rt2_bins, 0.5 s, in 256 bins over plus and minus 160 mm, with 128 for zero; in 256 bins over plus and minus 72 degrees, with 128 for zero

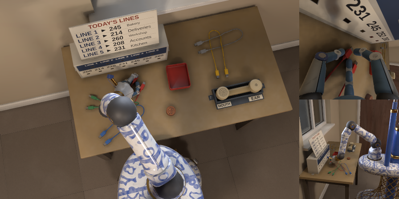R 549 32 21, 58 -54 -61, -37 -84 39, 26, tips 0 -21 147, 19 10 146, -18 11 146. Base. Camera 72 58 1510, 24 -5 -97, -22 -97 -1

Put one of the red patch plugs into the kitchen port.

0 132 125 126 128 128 129 236 128 132 128 123 126 128 131 126 128 128 128 128
